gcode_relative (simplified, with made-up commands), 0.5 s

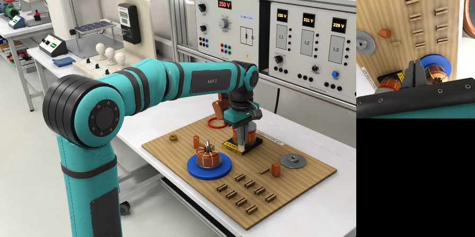R 608 234 153, 0 -1 -100, -98 -18 0, 2. Camera 30 -612 796, 35 81 -47, 90 -44 -9

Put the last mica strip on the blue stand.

G91 G1 X-24.5 Y72.7 Z0.1 A0.0 B0.1 C47.8 S0.3
